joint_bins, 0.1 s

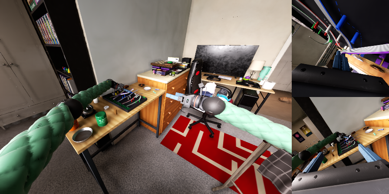R joints 27 71 -23 139 43 -25 -124, 652 -240 1064, 76 64 -7, 60 -74 -29, 110. L joints 83 14 -84 29 -32 81 111, 1076 50 900, -12 -90 -43, 94 3 -33, 2. Torso joints 552. Camera 154 -14 1338, 87 -10 -48, -12 -99 0

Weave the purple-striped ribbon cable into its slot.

128 128 128 128 128 128 128 255 130 132 124 138 123 113 138 12 128
